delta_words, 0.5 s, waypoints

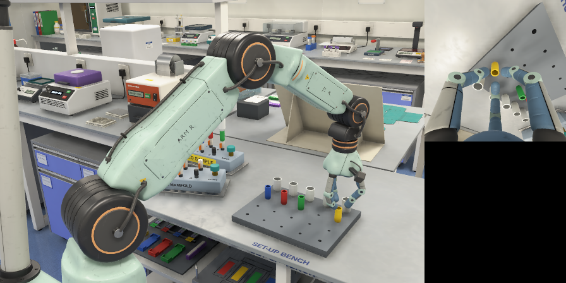R 311 555 950, 0 100 1, -93 -1 36, 25, tips 0 -21 147, 18 10 146, -17 10 146. Base. Camera 635, -1 37 93, 100 4 0

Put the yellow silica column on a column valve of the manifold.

R down 25 open 1i500500500m500500500
